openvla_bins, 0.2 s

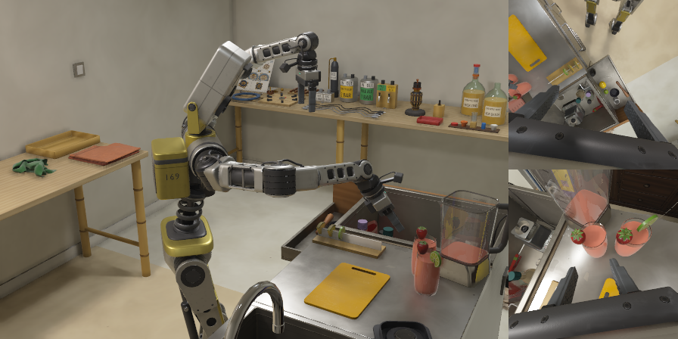R 432 162 1780, 59 75 28, 1 34 -94, 54. L 177 -221 1995, 2 94 35, -22 -33 92, 110. Base. Camera 956, -2 -94 -35

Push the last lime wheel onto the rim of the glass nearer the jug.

108 123 159 129 149 135 126 128 128 128 128 128 128 255 128 128 128
